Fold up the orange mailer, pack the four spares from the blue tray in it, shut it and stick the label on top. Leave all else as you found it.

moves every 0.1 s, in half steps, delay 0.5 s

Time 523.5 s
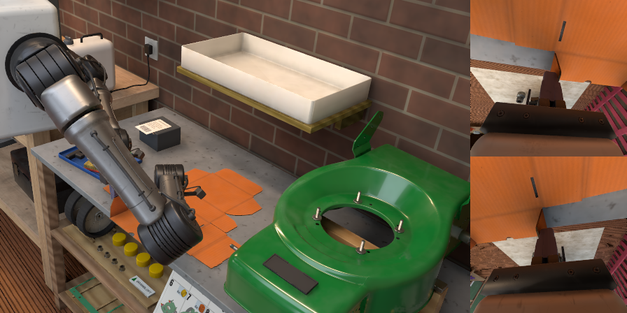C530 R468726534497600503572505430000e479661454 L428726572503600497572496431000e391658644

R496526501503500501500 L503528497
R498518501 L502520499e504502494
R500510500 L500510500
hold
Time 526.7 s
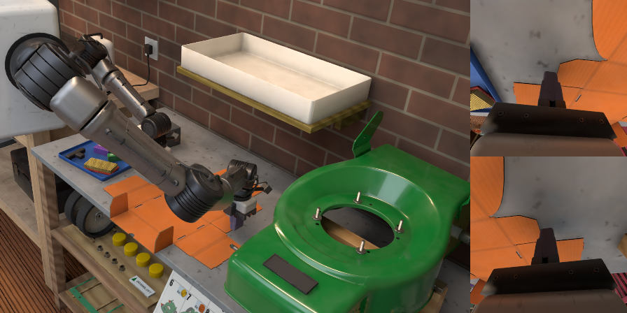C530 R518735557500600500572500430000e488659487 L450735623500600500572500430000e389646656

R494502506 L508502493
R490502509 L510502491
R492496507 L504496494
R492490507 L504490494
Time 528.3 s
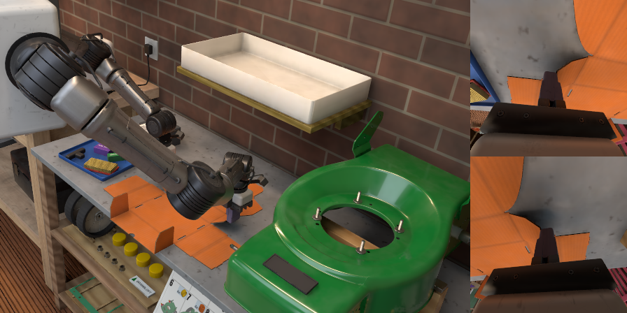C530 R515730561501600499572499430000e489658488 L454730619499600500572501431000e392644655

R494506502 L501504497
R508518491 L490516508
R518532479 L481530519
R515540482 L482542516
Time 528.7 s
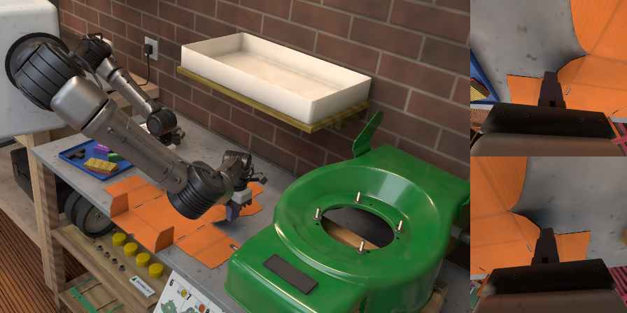C530 R514729561501600499572499430000e489658488 L454730619499600500572501431000e393644655

R506540494 L494542506
R497526505 L504526494
R490504509 L510504491
R490482509 L512482492
R487468513 L515466487
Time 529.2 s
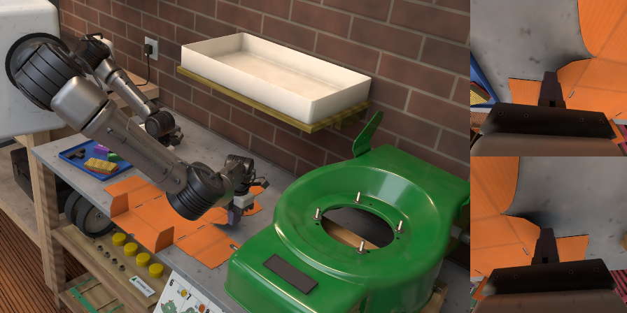C530 R516733559500600500572500431000e489659488 L452733621500600500572500431000e391645655

R480462521 L521460481e518480505
R473460528 L529460474
R465462535 L537460465
R458468539 L539468460
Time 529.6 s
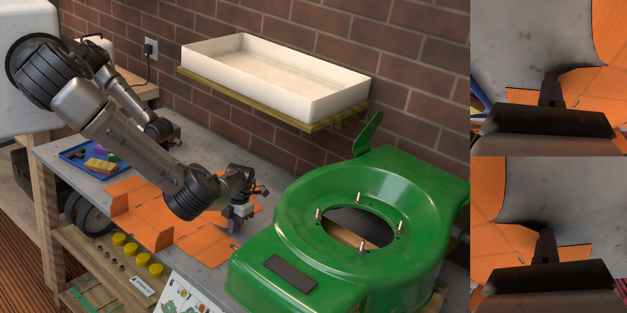C530 R516738559500600500572500430000e487660490 L452739621500600500572500431000e391648653

R454480540504500505500 L541480457496500495500
R458494539508500510500 L542492461492500490500
R461510536513500515500 L539510464487500487500
R465522535518500517500 L535522465482500483500
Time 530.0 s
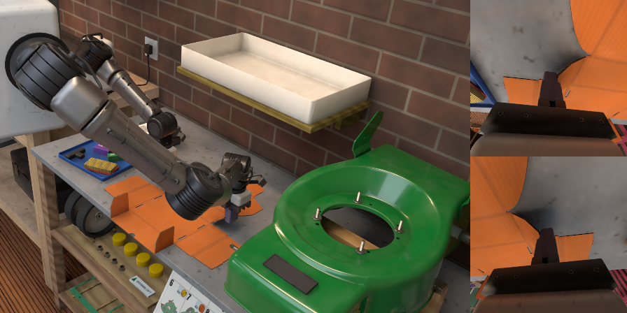C530 R513730563501600500572500430000e488659489 L455730618500600500572500431000e394644654

R473532526519500519500 L527532472481500481500e493524485
R477538520516500518500 L518536479484500482500e491524486
R487536513510500511500 L511538488490500489500e493524485
R491534505 L506534494496500495500e499520484
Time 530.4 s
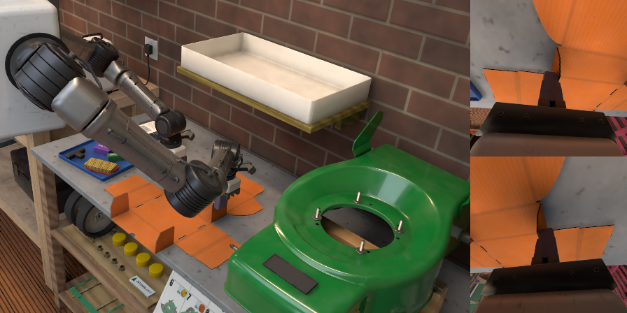C530 R504726571497600503572504430000e487660493 L464726609503600497572496431000e400645650

R496526501503500501500 L503526497499500498500e502514487
R500518500 L502518499e501508491
R500510500 L500512500
R500506500
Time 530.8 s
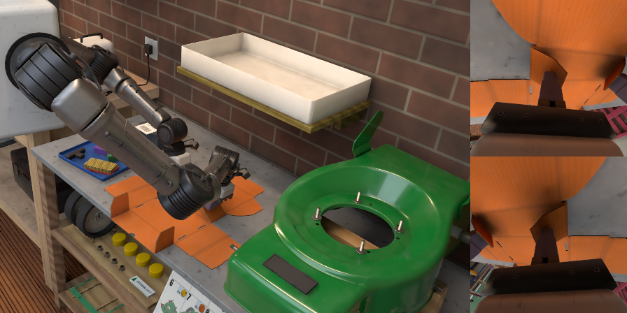C530 R498732577484597516570523432000e483664495 L471732603516597484570477432000e400650646

hold
R501502497499500498500 L496502501
R508480491496500495500 L490480508503500503500
R521456481491500490500e527476481 L479456519508500510500
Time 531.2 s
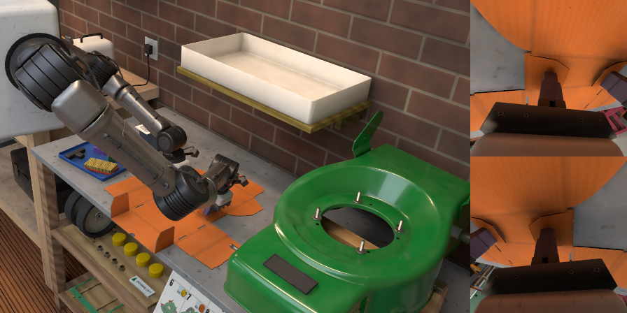C530 R496738578481596518569526433000e480666497 L472738602519597482570474433000e400653643

R544436460484500484500 L459436541516500516500
R564432437478500478500 L436434561522500522500
R561458411481500479500 L408458560519500521500e459454555
R550490389485500486500 L387488547516500516500e441470551
R531514376491500492500 L374512527508500510500e423490542
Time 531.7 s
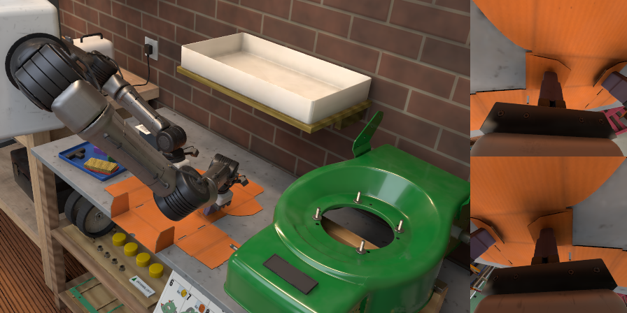C530 R497735577483597516570523432000e483664494 L470735603517597484570477433000e399651646

R518522374 L372522513e413500535
R511524379 L375524509501500502500e411500529
R511526387 L385524508e417500523
R510530421 L420530505
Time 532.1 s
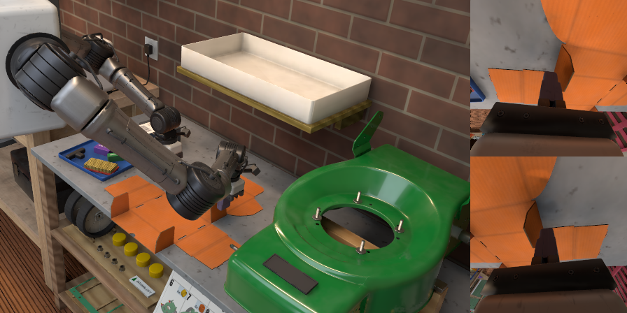C530 R509724564497600504572505431000e489658486 L458724614504600496572494431000e393643655

R505534458 L458536501
R503524484 L484526503
R503512495 L495510504
L498504501
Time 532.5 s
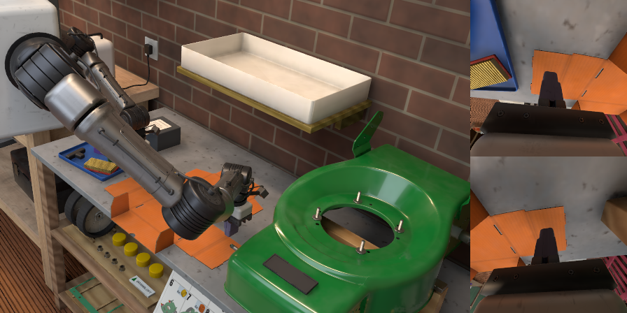C530 R514728537500600500572500431000e489654464 L430728618500600500572500431000e375642663

R498502501
hold
hold
R500512500 L503510501
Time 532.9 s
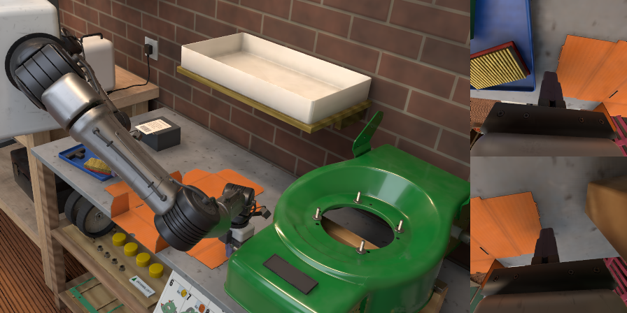C530 R515734525500600500572500431000e487654456 L418734618500600500572500431000e367644664

R501522502 L503522501
R500526500 L502526499
R501524502 L502524499
R499514504 L505514496
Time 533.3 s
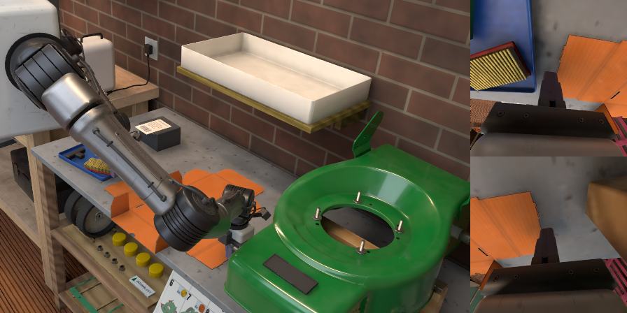C530 R515735525500600500572500431000e487654456 L418735618500600500572500431000e366644664

R496504506 L507504496
R494502506 L508502493
R490502509 L508502491
R492496507 L504496494
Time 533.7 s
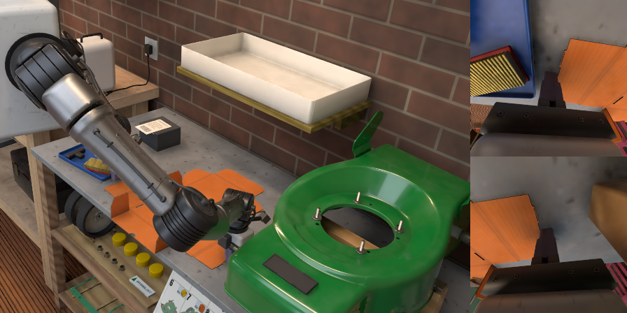C530 R515738525500600500572500430000e486656458 L418738619500600500572500431000e367646663

R492490507 L504488494
R494482508 L506480494
R493474511 L510474492
R489470512 L513470489e509484508
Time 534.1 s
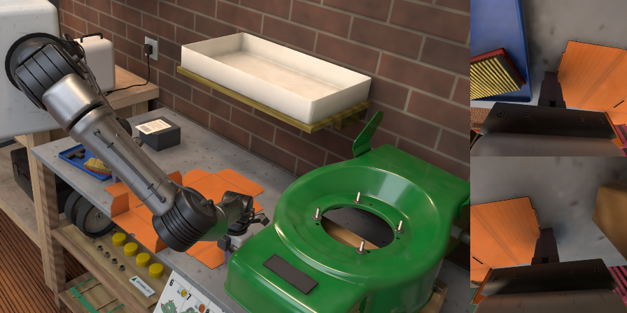C530 R515740526500600500572500431000e485657459 L419740618500600500572500431000e368647662

R485468513 L513466487
R482470516 L516468484
R482476516 L516474484
R485486513 L513484487
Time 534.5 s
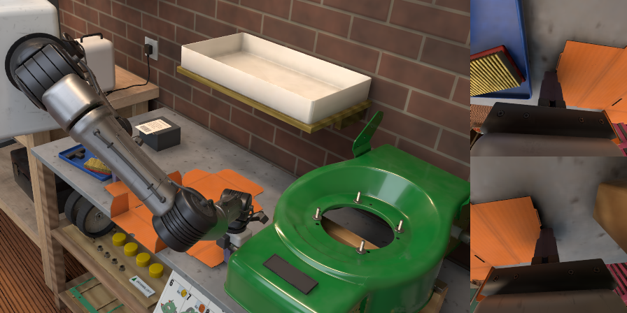C530 R514738526501600499572499430000e486656458 L419738618499600501572501431000e368647662

R489494510 L510492491
hold
R492502507 L506500494
hold
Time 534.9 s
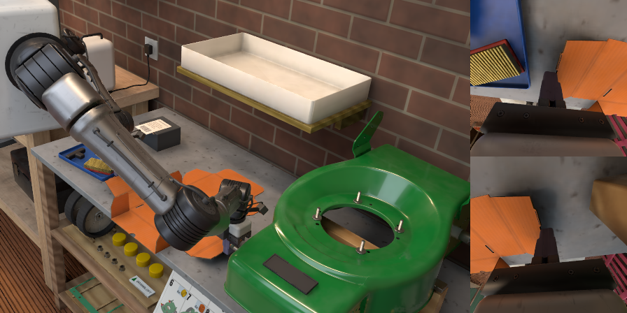C530 R513730528501600499572498430000e487653457 L421731616499600501572501431000e370643664

hold
R508518491 L490518509
R523536480 L478534522
R517546482 L480546517
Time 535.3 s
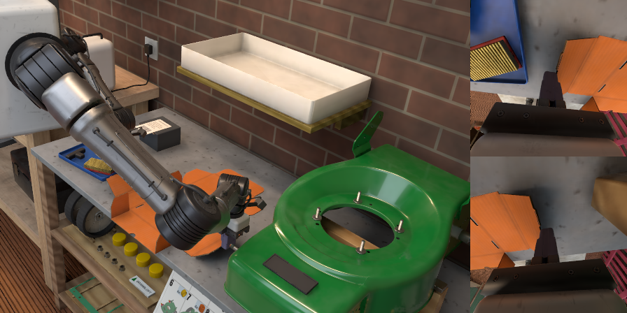C530 R512729528501600499572499430000e487653456 L422729615499600501572501431000e371643664

R504546494e496512514 L493546504
R495528504 L504528494
R493504511 L510506491
R489484512 L514484491
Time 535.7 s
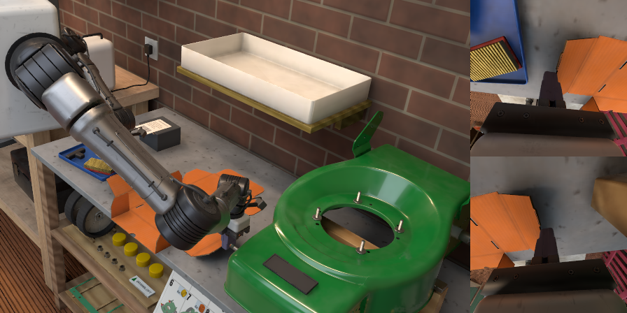C530 R513730528501600499572499430000e487653456 L421730616499600500572501431000e370643664

R484470516 L517468486e515486506
R478458522 L523454480
R469452529 L531448471
R461450536 L537446465
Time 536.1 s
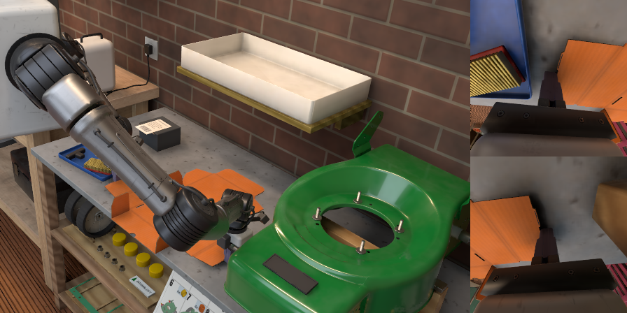C530 R514739526500600500572499430000e486656459 L419739617499600500572501431000e369647662

R456452540 L541448459
R454452545 L546450455
R450450548 L550452452e554492486
R450460548 L550460452
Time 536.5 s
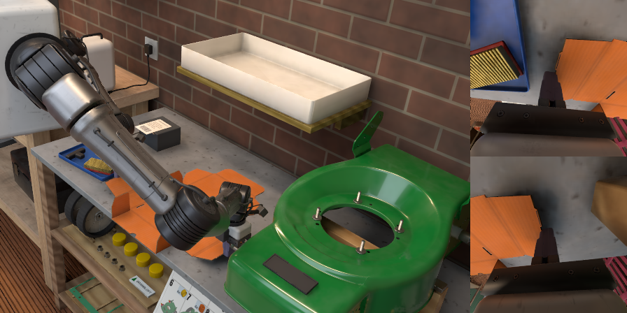C530 R513732528501600499572498430000e487654457 L421733616499600501572502431000e370644663

R455472544 L545470458
R464482533 L535482465
R474490523 L524492475
R487498513 L513498487
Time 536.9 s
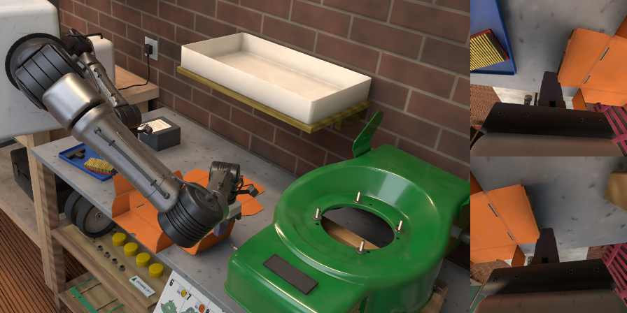C530 R503720537501600500572499430000e489653460 L431720607500600500572500431000e381642661

R497502503 L501500497
R517514482 L482510516
R539528460 L463524535
R562542440 L442540555e438494529
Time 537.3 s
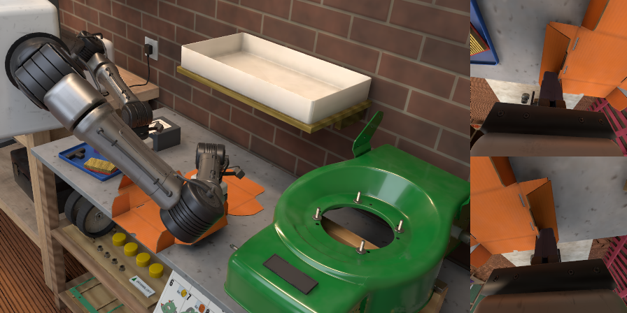C530 R495714545500600500572500430000e489655464 L439715599500600500572500431000e388643658

R573544428 L429544567e425490533
R560498440 L436510561e429478534
R538448469498500501532 L459468541498502501532
R518438528495500504500 L510442518495502504500
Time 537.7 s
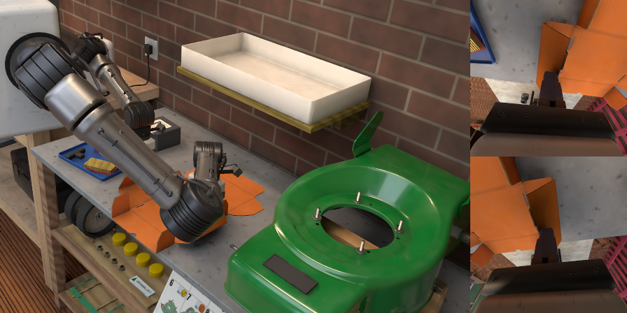C530 R495715545500600500572500431000e488655464 L439715599500600500572500431000e388643658

R500462584490500509500e525506584 L558440496492500509500
R491494619487500513500e521520628 L591466483488500514500
R489516628485500513500 L612498476482502516500
R489524626485500513500 L619514472480502517500
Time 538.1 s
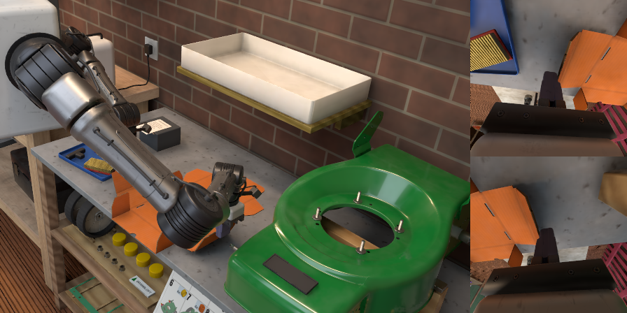C530 R508721531500600500572500431000e489651456 L425721611500600500572500431000e373641664

R489524619487500511500 L611514474482500516500
R489518596490500508500 L586510480487500511500
R492514566494500506500 L558508485492500507500
R496510533 L529506491495500504500
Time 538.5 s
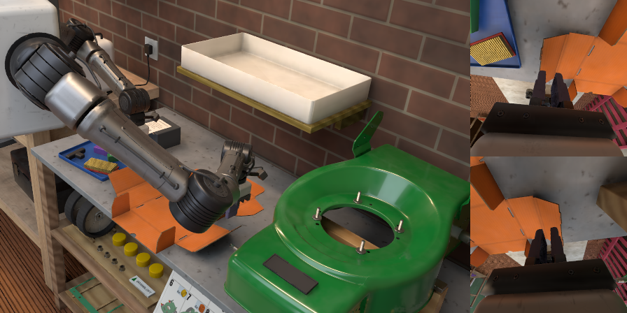C530 R510713546494600494572500430015e493651470 L435711612494600494572500430018e380636665

R500504513 L511502494
R501500504500500500500 L504502501500500500500
R500500500
L500500500
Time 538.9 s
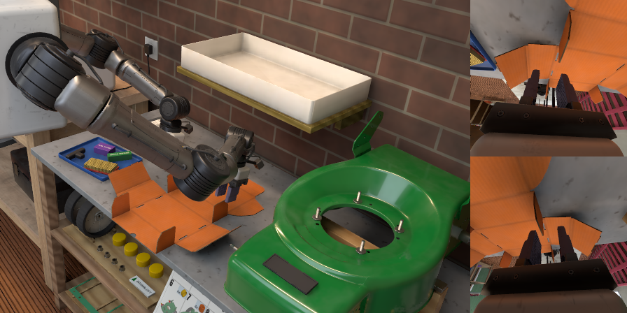C530 R507718573484597483572500430032e490654506 L460713607481596480571499430032e402640651

hold
hold
hold
R497518497
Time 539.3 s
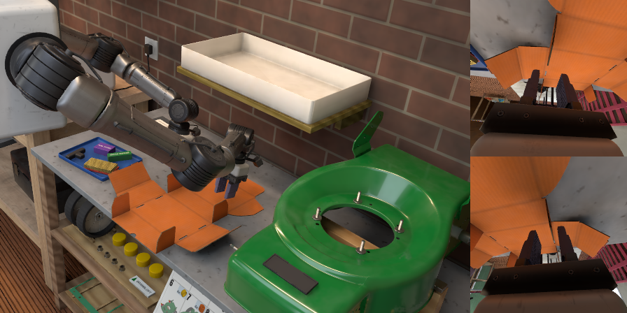C530 R507719576483597482572500430032e489653509 L463714606480596478571499430032e404641650

R494536494
R491546492
R494548494
R494546494
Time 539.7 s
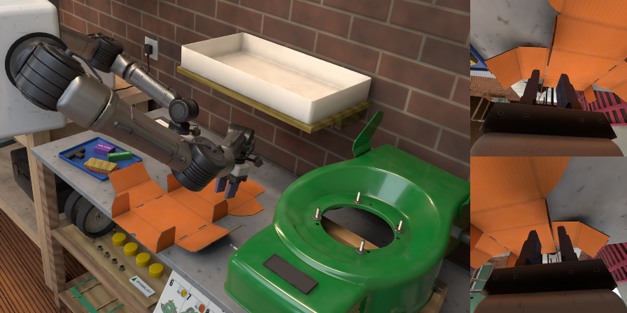C530 R507719576483597483572500430032e489653509 L463714605480596478571499430032e404641650

R496538493
R496522495
hold
hold
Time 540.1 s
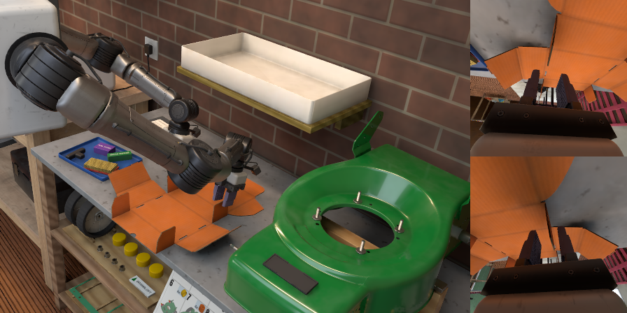C530 R506726574483597482572500430032e487656509 L463714605480596479571499430032e404641650

R501500502500500500468
hold
R500498500
hold
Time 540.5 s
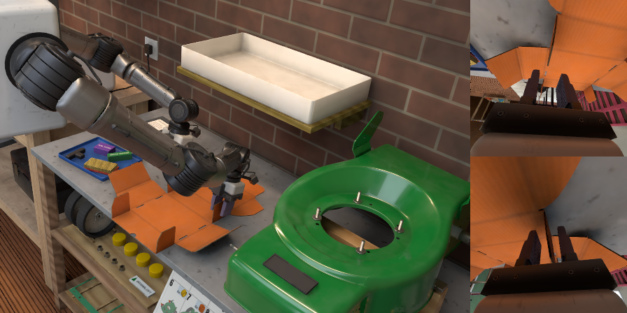C530 R505733573483597483572500430032e484659511 L463714605480596479571499430032e404641650

hold
hold
hold
hold
hold
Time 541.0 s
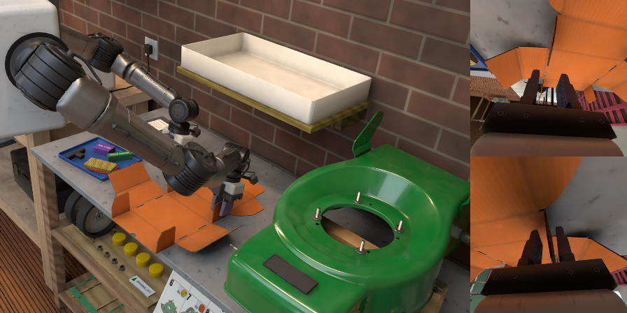C530 R505733573483597482572500430022e484659511 L463714606480596479571499430032e404641650

hold
R497498499509500489500
R494494496520500477500e515506436
R492490490527500468500
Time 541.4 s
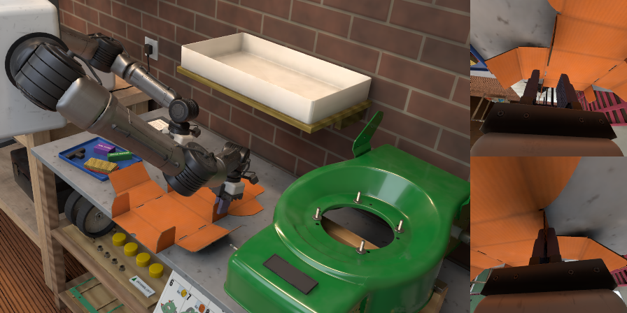C530 R505733573483597483572500430002e484659511 L463714606480596479571499430032e404641650

R490490489531500465500 L499504498500500500490
R486492488534502462500 L494518496
R486492488535502459500 L491534492e503512491
R486494488535502459500 L490544489
R486496488534502464500 L492546490
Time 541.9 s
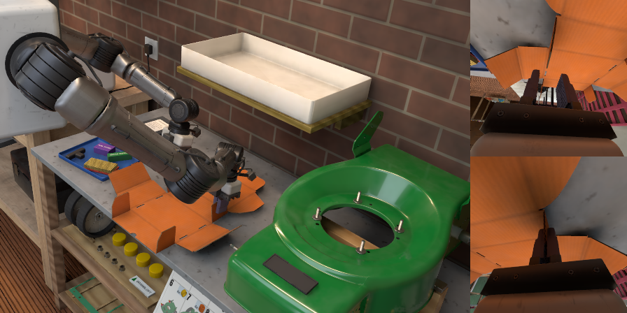C530 R504732573494599492572498430002e486659504 L463714606480596479571499430032e404641650

R488498489532502469500 L493542492
R489498491525502473500 L494534494
R494500496513502483500 L496522495
R498500501506500494500 L497510499
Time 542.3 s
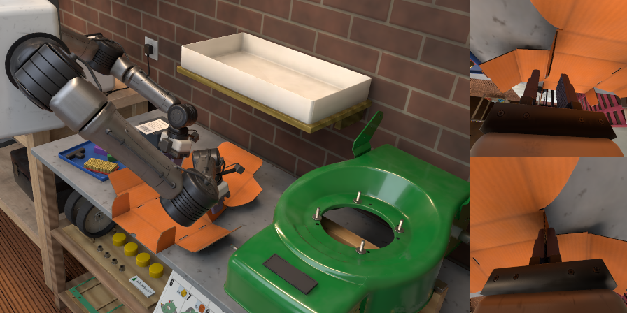C530 R502729570523596515570495428002e486662487 L462719604480596478571499430030e404642649

R501500502503500497500
L501500502
hold
hold
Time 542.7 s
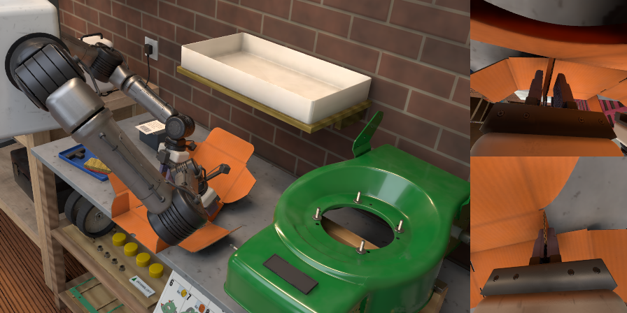C530 R499728568543584532567494426002e480666475 L460727602480596478571499430022e404647645

hold
L500500500500500500478
hold
hold
hold
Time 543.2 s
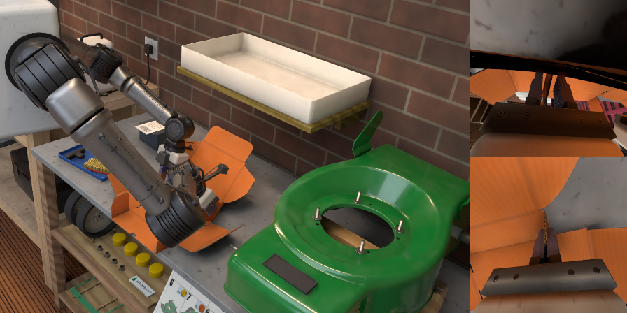C530 R499728568544583533567494426002e480667474 L460728602480596479571499430022e404648645

hold
hold
hold
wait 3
R501500502502500499516
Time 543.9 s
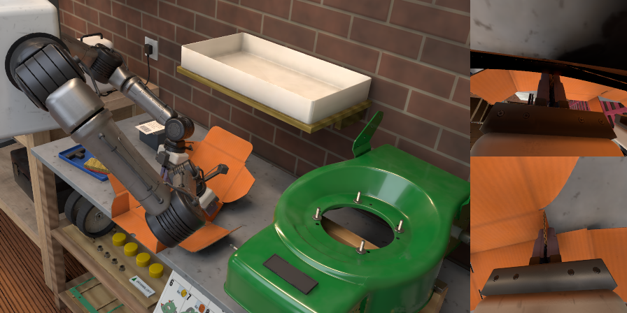C530 R499728568545583533567494426002e480667474 L460728603480596479571499430003e404648645

hold
hold
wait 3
R494488494500498500540
R482468485500498500540
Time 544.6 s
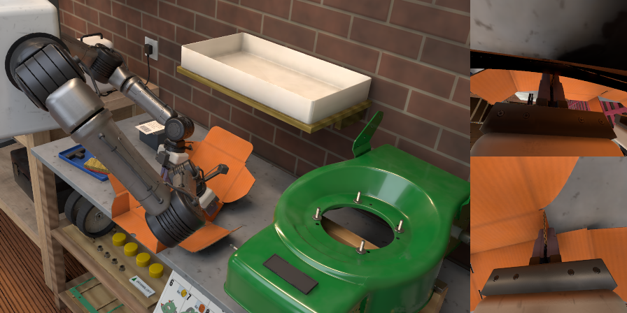C530 R499728568545583533567494426005e480667474 L460728602480596478571499430002e403648645

R476456478496486499533e520476470 L499500498505500496500
R475458476487462500500e537458471 L498502494513498489500
R482470478479442501500 L496502493522496484500
R488484483475432500500 L492504490525496481500
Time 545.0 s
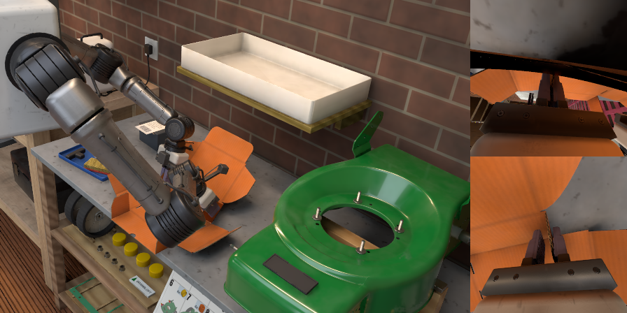C530 R499728568545583534567494426022e479667474 L460728602480595478571499430002e404648645

R491492486475428500500 L492506488529496478500
R493494485475428502500 L492506488530494475500e502498499
R494494483473428502500 L492506488530492475500
R495494485473428500500 L492508490530494475500
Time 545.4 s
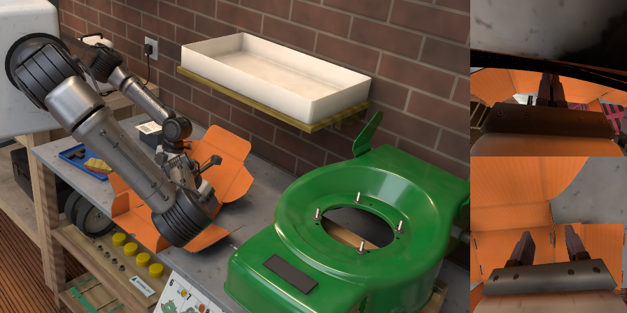C530 R494719564538585537580490441058e484662468 L460728602485598484572500430002e403647645

R494494483475428500500 L492510490530494475500
R494494483475428502500 L492510490528494476500
R496494480475428500500e527456531 L495510491524494477500
R496492482475428500500 L496508493521494481500
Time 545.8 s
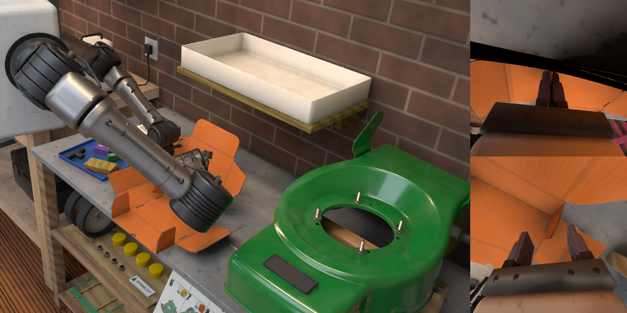C530 R492717560518592535598483494060e493650467 L458729599502600505575502434002e403647646

R496492482475428500500 L499506496515496487500
R496494482475428500500
R499508485479440501500 L498502501501500497500
R499530490485458501500
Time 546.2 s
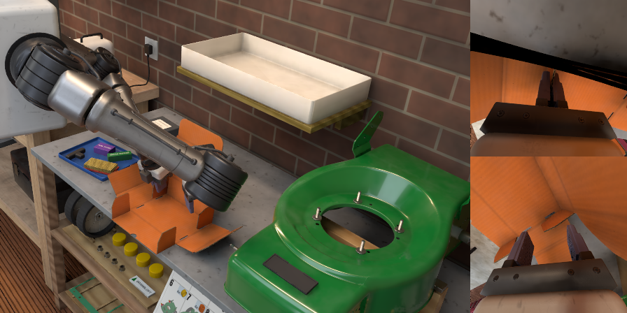C530 R491716556501598521586488549060e500640471 L456731597520594526578501438002e402650643

R498542492490476501500
R497536497 L500500500
R500524500500498500500
R500514500
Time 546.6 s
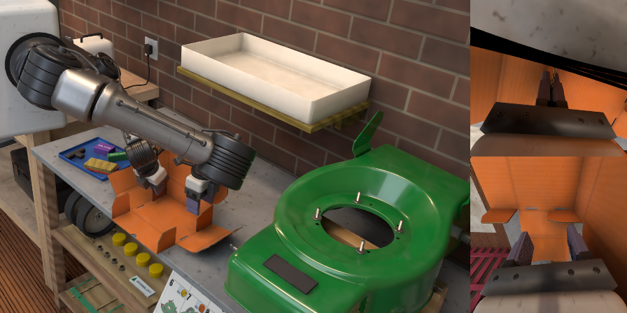C530 R490715552495600502548501588060e504633479 L456732596526590535580500440002e403654640

R500510500
hold
hold
hold
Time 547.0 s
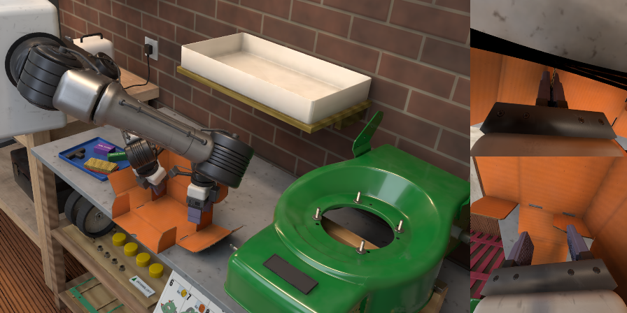C530 R490722551495600495534507594060e503635484 L456732596526590535580500440002e402654640

L500500500500502500518
hold
hold
hold
hold
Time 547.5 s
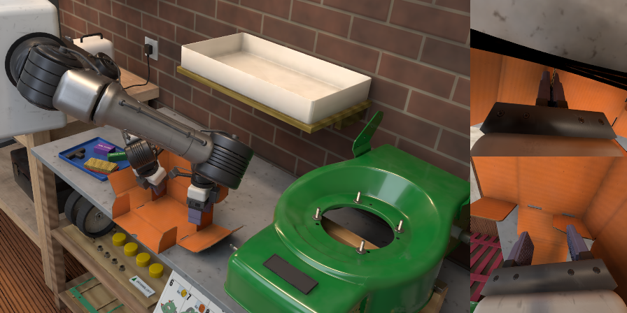C530 R490723551495600496534505594059e503636484 L456732596526590535580500440002e402654640

hold
Le491510499
Le467534494
Le448552488
